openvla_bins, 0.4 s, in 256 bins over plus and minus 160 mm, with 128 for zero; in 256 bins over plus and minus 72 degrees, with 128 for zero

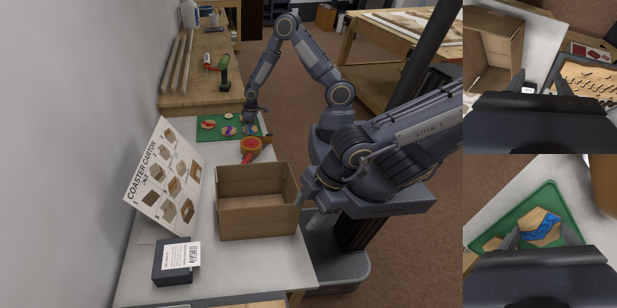R 102 -142 1259, 2 73 68, -42 62 -66, 83. L 190 154 589, -23 76 61, 24 65 -72, 60. Base. Camera 1591, -3 -74 -68

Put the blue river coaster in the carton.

128 119 120 128 128 128 162 128 128 128 128 128 128 139 128 128 128
